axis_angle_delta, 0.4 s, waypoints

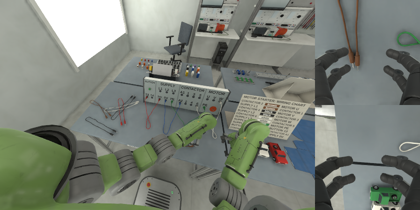R 427 -351 972, 0 0 -100, 99 11 0, 46, tips 18 -31 131, 18 31 131, -18 31 131, -18 -31 131. L 466 -143 903, -2 12 -99, 99 14 -1, 67, tips 18 41 143, 18 -42 143, -18 -41 143, -18 41 143. Base. Head 14 50. Camera 108 17 1657, 62 16 -77, 25 -97 0

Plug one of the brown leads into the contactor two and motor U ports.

right position: -0.1 0.1 0.0; rotation: 0.04 0.29 0.96 0.8; thumb: 0.0 0.0 0.0; index: 0.0 0.0 0.0; middle: 0.0 0.0 0.0; ring: 0.0 0.0 0.0
left position: 0.7 0.4 -3.0; rotation: 0.85 -0.38 -0.38 0.8; gripper: 6.8; thumb: 0.0 0.1 0.1; index: 0.0 0.0 0.1; middle: 0.0 -0.1 0.1; ring: 0.0 0.1 0.1
base: 0.1 0.0 0.0
